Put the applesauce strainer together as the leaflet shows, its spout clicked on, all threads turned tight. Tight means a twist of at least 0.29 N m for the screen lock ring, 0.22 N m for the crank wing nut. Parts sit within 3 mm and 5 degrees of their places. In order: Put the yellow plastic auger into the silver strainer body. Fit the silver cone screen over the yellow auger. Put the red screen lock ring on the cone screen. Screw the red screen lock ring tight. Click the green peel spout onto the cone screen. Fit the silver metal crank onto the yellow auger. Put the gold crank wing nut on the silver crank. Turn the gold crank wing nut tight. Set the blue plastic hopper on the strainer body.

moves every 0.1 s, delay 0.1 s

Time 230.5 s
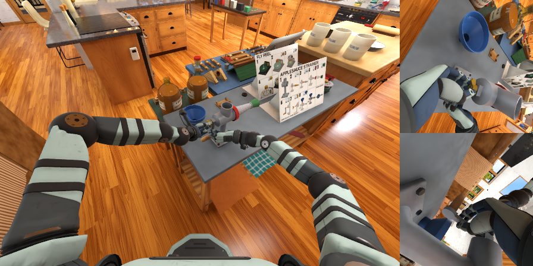C550 R515638375449526582415497448004t513531605i520547605m506548605r492537547e591604291 L511622374585500552524412460004t513470604i518449606m505457603r491464547e426561309 E500550

L500499499517500510500t502472486i497522490m500506497
L500499499519500511500t502479490i497518492m501504498
L500500499519500511500t502478490i496519492
L499499500516500509500t501479491i495518492m500503499
L499499499509500505500m500502499
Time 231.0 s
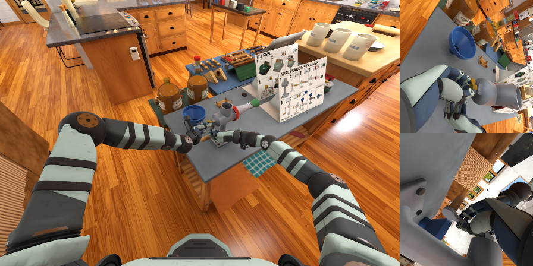C550 R515638375449526582415497448004t513531605i520547605m506548605r492537547e591604291 L511622374585499552538433436004t513470603i517449606m505457603r491464547e431562310 E500550

L499499499503500502500
Lt502478491i503520492m501501500
hold
Lt502477489i499521491m500503499
L500497500503500501500t507474486i492517491m499509495
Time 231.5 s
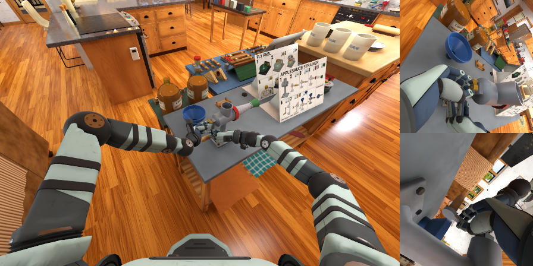C550 R515638375449526582415497448004t513531605i520547605m506548605r492537547e591604291 L511622373585500552542440431000t508468603i524453605m506456605r491464547e432562310 E500550

L500497499510500505500t510474486i493517491m499512494
L500498499515500509500t510481492i496515493m499508496
L500499499518501510500t511481492
L500499499516501509500t512477490i499518492m500508496
L500498500509500505500t510475488i503519492
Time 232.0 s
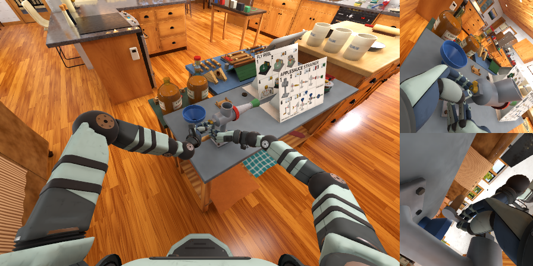C550 R515638375449526582415497448004t513531605i520547605m506548605r492537547e591604291 L511622374586500552547459422001t508468603i514452605m505457604r491464547e438562311 E500550

Lt508478490i501518492m500506497
Lt508477489i498519491m499507496
Lt509474486i498520490m498509495
L501496499502500501500t510470483i496522488m498511493
L501498499507500504500i495521489
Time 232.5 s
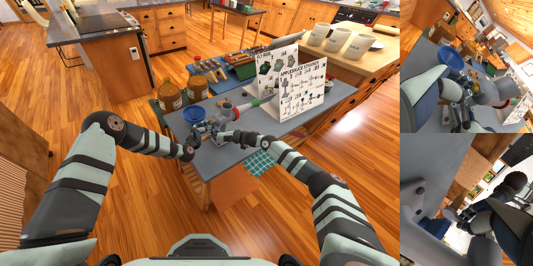C550 R515638375449526582415497448004t513531605i520547605m506548605r492537547e591604290 L511622374585500552549468419000t508468603i520453605m505456605r491464547e442562311 E500550

L500498499512500507500t512471484
L500498499514501508500
L500497499513501507500
L501497498508500504500t513470483
hold
